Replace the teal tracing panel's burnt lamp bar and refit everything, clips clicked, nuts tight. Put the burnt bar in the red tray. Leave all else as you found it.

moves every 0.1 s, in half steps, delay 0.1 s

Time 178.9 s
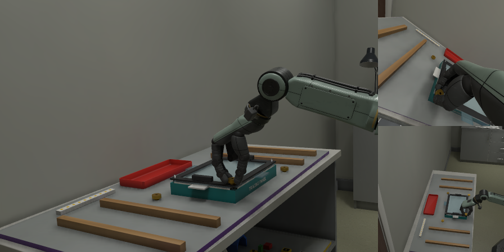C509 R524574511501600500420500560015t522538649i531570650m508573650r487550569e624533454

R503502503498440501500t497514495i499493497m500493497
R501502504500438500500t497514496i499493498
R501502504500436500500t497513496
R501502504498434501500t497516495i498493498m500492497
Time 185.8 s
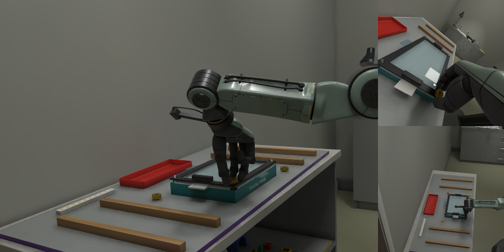C509 R524574511500600500559500581027t520533649i530578650m508580650r487548580e591522459

R499502498500490500500t500504500i500495500m500495500
R499500498500480500500t500499500i500498500m500498500
R501502497500456500500t500504499i500497499m500499499r500500499
R501502497501434502500t501511497i499495498m500496498r500500497
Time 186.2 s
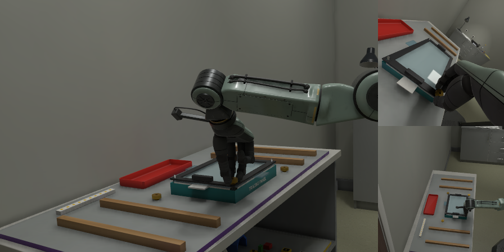C509 R523574511501600500548500588020t520535649i531574650m508575650r487548580e593523458

R501502497501424502500t501517495i499492497m500493497r500500496
R501502497501422502500r500500496
R501500497501424502500t500516495i499492497m500492497r500500496
R502500499501426502500r500500497
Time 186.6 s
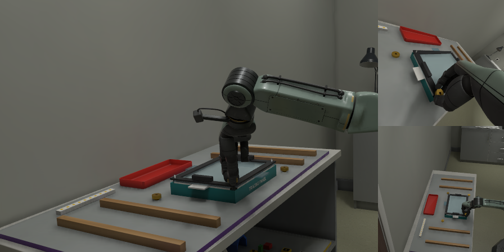C509 R524574511501600499492501600016t520538648i531571649m508574649r487548575e609530454

R500500500501430502500r500500497
R500500500501432502500i499493498r500501497
R502500499501436502500
R502500499499438503500r500501497
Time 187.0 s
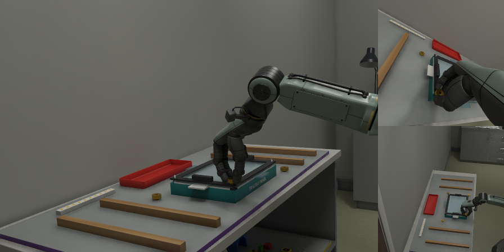C509 R524574511501600500442501582015t521538648i531571649m508574649r487549571e620533453

R500502500499440503500
R500500500501440502500
R500500500500440500500r500502499
R500502500498440501500
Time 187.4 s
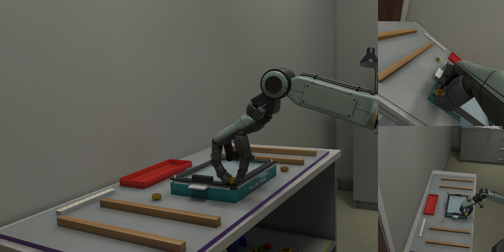C509 R524574511501600501412500547015t521538648i531571650m508574649r487550569e624533454

R501500502498440501500
R501500502498438501500
R500500500498434501500
R500500500498430501500
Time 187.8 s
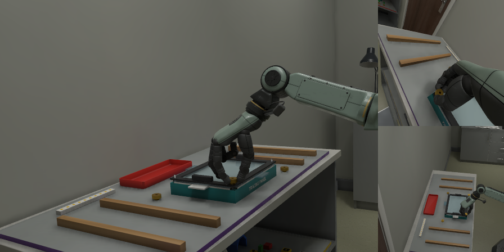C509 R524574511500600500400500502015t521538648i531571650m508574649r487551568e621532460

R499502503498428501500
R499502503497424499500
R498500501499422498500
R499500503499422498500
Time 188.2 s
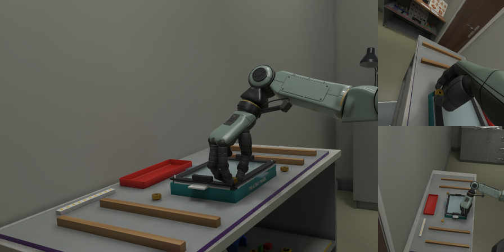C509 R524574511500600500415500448015t521539648i531571650m508574649r487551568e612528470

R499500503497422499500
R498500501497422499500
R498500501499420498500
R498500501499420498500
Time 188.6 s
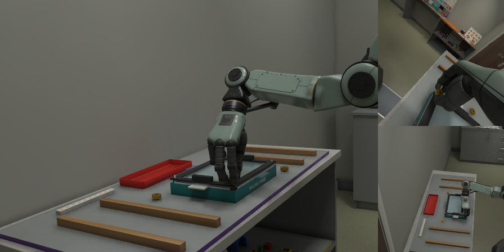C509 R524574511499600500459500409015t521539648i531572650m508574649r487551568e599519482

R498500501499442498500
R498500501499474498500
Rt498514496r500500499
hold
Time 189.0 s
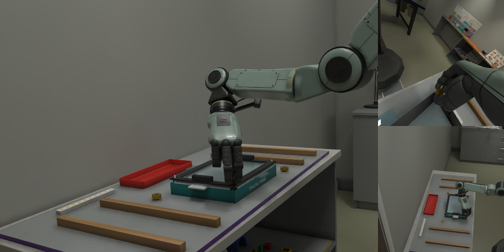C509 R524574512500600500492500400015t521539648i531572650m508574649r487551568e588510487

Rm500493497
Rt500506498i499496499m500496499
R499500498500502500500t501500500i500501500m500499500r500500501
R499500498500506500500t501499500m500501500
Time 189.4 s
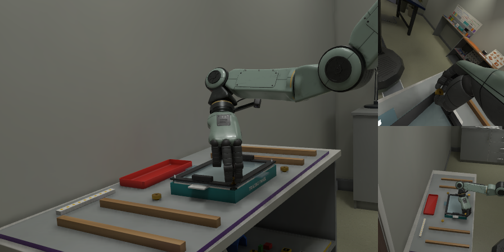C509 R524574512500600500492500400016t520539648i531572650m508575650r487551567e588510487

R498500501499508498500i500501500
R500500500499514498500t500499500i500501500
R499496498500526500500t500498500i500501500m500501500
R501494497502546499500t500495500i499505500m500505500r500499501
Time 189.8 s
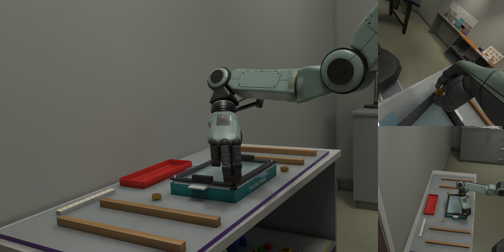C509 R524574512500600499483499402019t521537648i532575650m508577650r487551568e589511487

R501490497502564499500t499495500i499507499r500498505
R501488497500574500500i499507499r500499506
R501488496500576500500i500503500r500499507
R501492496500576500500r500499506
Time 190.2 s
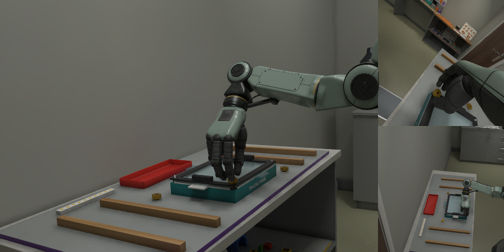C509 R524571512501600500438500422031t520532648i531582649m508581650r487550573e600520481

R501498496501576502500i500499500r500499505
R501502496501576502500t499499500
R501504496500576500500
R499504496502574499500
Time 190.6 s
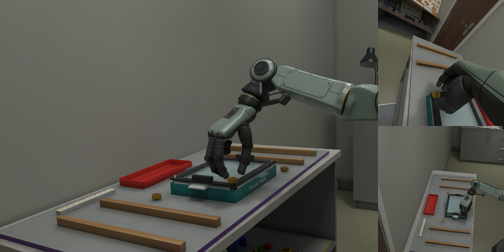C509 R524570512500600499405500469031t520532648i531582650m508581650r487549579e613528470

R499504496502572499500
R499502496502568499500
R499502496502564499500
R499504496502562499500
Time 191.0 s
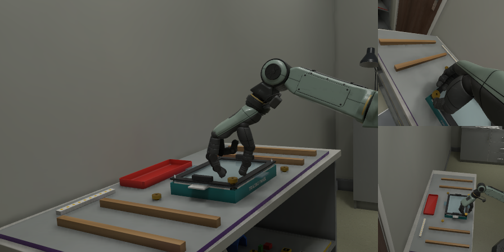C509 R524570511500600499403501522031t519531648i531582649m508581650r487549579e621532460

R499504496502562499500
R499504496502560499500
R499504496502560499500
R499504496501562497500
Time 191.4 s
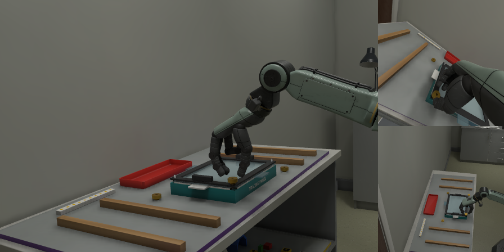C509 R524570511500600499423500564031t519531648i531582649m508581650r487549579e623533454

R497502497501564497500
R497502499501566497500
R497504499501568497500
R497504497501572497500
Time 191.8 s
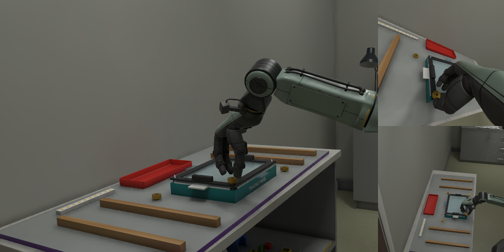C509 R524570511499600499464501593031t519531648i531582649m508581650r487549579e619532454

R497504497501576497500
R497508499501576497500
R499514498499576496500
R499518498499576496500
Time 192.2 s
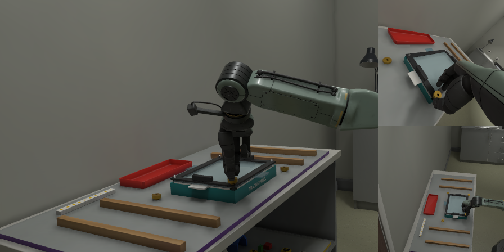C509 R524571511499600500520500598031t519531648i531582649m508581650r487549579e606529455

R499518498499574498500
R499512498499550498500
R499504498499520496500
hold
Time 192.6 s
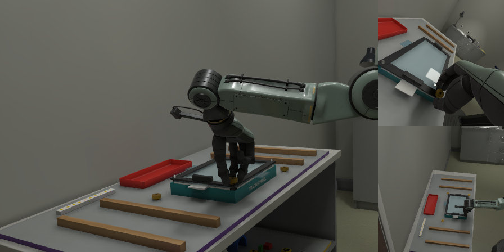C509 R523574511500600500560500580031t519531648i531582649m508581650r487549579e591522459

hold
R501502497500498500500m500499500
R499502498500496500500t500503500i500497500m500496500
R499502498500494500500t500506500i500493500m500495500
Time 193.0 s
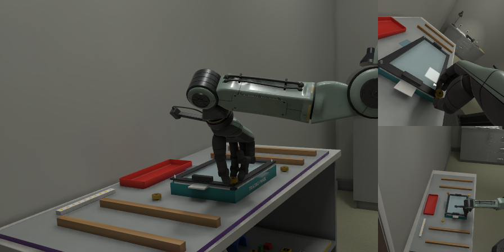C509 R524574511500600500560500580031t519531648i531582649m508581650r487549579e591521459

R499502498500494500500t500508500i500491500m500495500
R499502498500490500500t500503500i500496500m500495500
R499502498500480500500t500498500i500501500m500499500
R501502497500456500500t501503499i499500500m500498499r500500499
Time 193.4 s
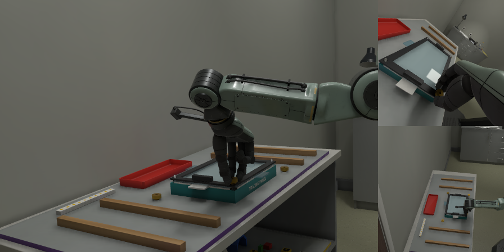C509 R523574511500600500554500584020t519536648i531574650m508575650r487549579e592522458

R501502497500434500500t501510497i499497499m500497498r500500496
R501502497501424502500t501509498m500496498
R501502497501422502500t499510498i500497499r500500496
R502500499501422502500t499511497i500496499m500495498r500500497
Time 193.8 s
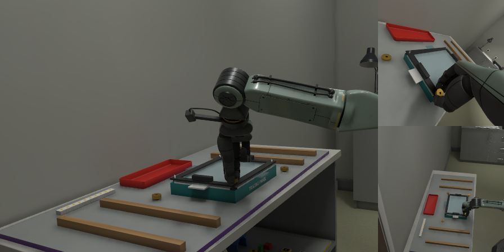C509 R524574511501600499507501600018t521537648i530573649m508574649r487549576e604528455

R502500499501424502500t499513496i499495498m500494497r500500497
R502502499501430502500t499514496r500501497
R500500500501434502500t499515496i499494499m499493498r500501497
R500500500501436502500t498515496i499494499r500501497
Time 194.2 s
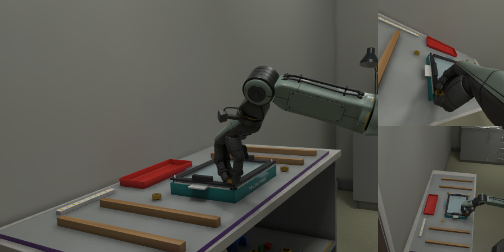C509 R524574511501600499453501588016t521538648i530573649m508574649r487549572e618532453

R501500502501438502500r500501497
R501502502499440503500
R501502502499440503500
R501502502501440502500r499501499
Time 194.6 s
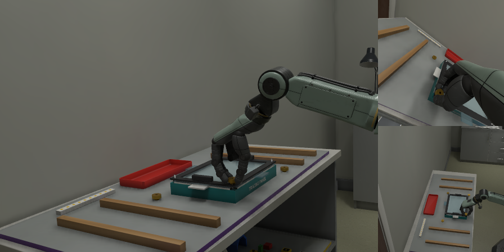C509 R524574511501600500418501557016t521538648i530572649m507573649r487551568e624533454

R501502502501438502500
R501502502498438501500
R499502503498438501500
R499502503500434500500t497514496i499494498
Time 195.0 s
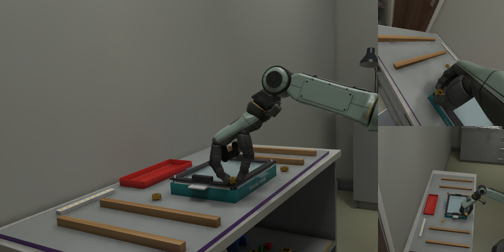C509 R524574511500600500401500514015t522539648i530572649m507573649r486551568e622533458

R499500503500432500500
R499502503498428501500
R499502503497424499500
R499502503497422499500t496514495
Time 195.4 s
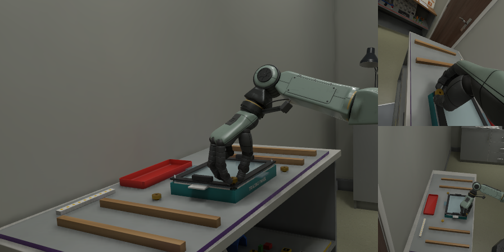C509 R524574511500600500408500462015t521539648i530573649m507573649r486551568e615530467

R499502503500420500500
R498500501500420500500
R496500501499422498500
R496502501499422498500
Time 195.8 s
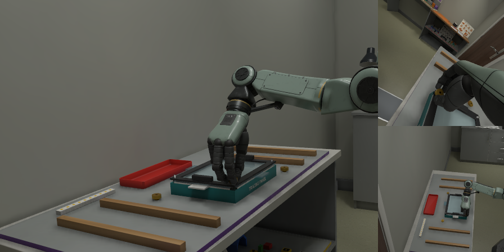C509 R524574511499600501446500416015t519539648i531573649m507574649r486551568e602522479

R496500501499420498500
R498500501499442498500
R497500499499474498500
hold
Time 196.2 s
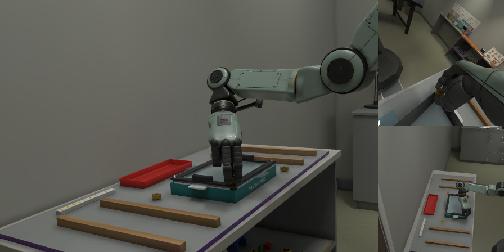C509 R524574512500600500490500400015t519539648i531573649m507574649r486551568e589511487

hold
Rt499509497i499495498m501495498
R497500499500502500500t500503499i500499499m500498499
R497500499500506500500t500499500i500501500m499500500
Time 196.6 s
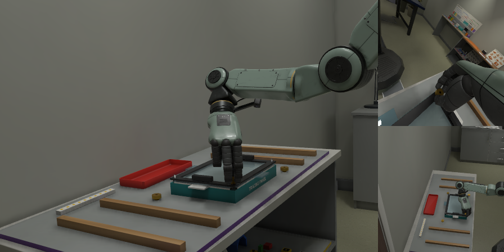C509 R524574512500600500491500400016t519539648i531573649m508574649r486551568e588510487

R497500499500510500500m499501500
R499498498500520500500t500499500i500501500m500501500
R499496498500532500500m500501500
R499492498502552499500t500497500i499503500m500503500
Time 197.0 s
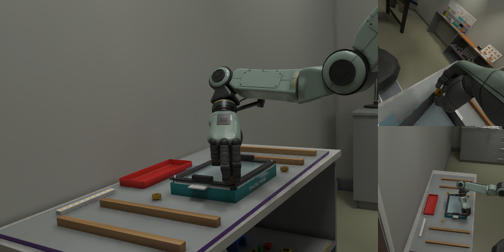C509 R524574512500600499480500402019t519537648i531576650m507576650r486551568e590512487

R501488497502570499500t500495500i499505500m500505500r500498504
R503488497500576500500t500495501i499505500m501505500r501497507
R503488495498576501500i500503500r501497508
R501494496500576500500r500499507
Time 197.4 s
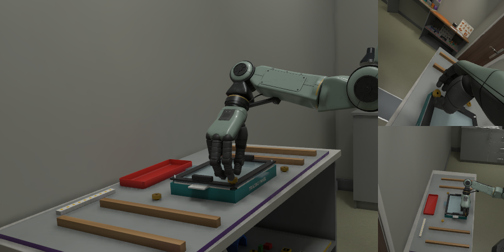C509 R524570512501600500434500425029t519532648i530581650m507581650r486549573e601521480

R501502496500576500500r500500505
R499504496501576502500
R501502496503576501500
R501502496502574499500r500500501
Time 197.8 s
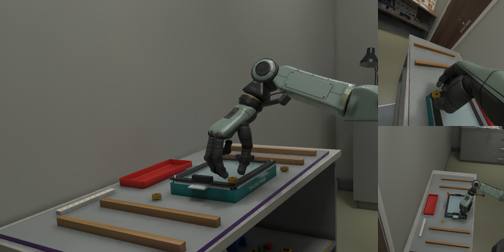C509 R524570512500600499403500474031t519531649i530581650m508581650r487548579e613529469

R499504496502572499500
R499504496502566499500
R499504496502562499500
R499502498502562499500
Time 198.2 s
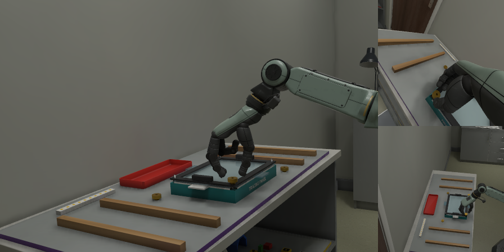C509 R524570511500600499404501527031t519531649i530581650m508581650r487548580e621532459

R499504498502562499500
R499502496502560499500
R499504496502560499500
R499504496502562499500
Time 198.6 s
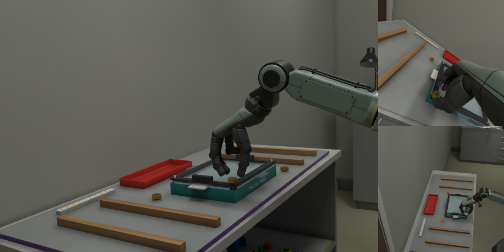C509 R524570511500600499427500568031t519531649i530581650m508581650r487548580e623533454

R499504496501566497500
R497502499501568497500
R497502499499570498500
R497504499499572498500
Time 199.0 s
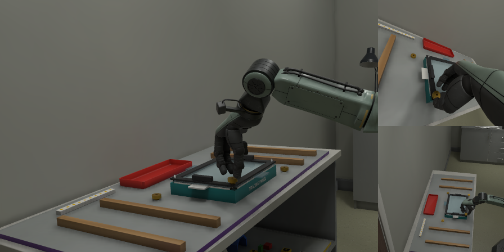C509 R524570511499600500469500595031t519531649i530581650m508581650r487548580e618532453

R497506497501574497500
R499512496501576496500
R499516498499578496500
R497518499499578498500
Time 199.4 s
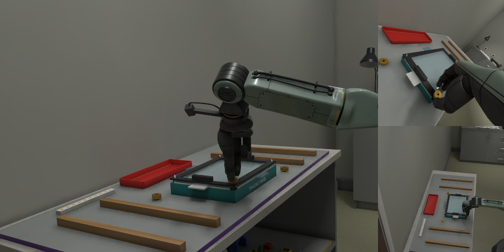C509 R524571511499600500526500597031t519531649i530581650m508581650r487548580e604528455

R500514500499566498500
R501508497499536496500
hold
hold
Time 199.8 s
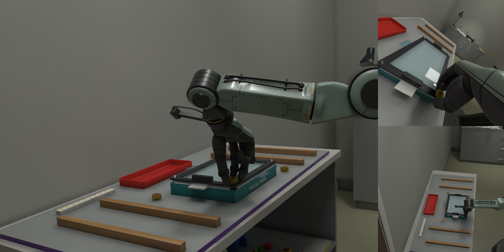C509 R524574511500600500560500580031t519531649i530581650m508581650r487548580e591522459

R499500498500500500500
hold
hold
hold
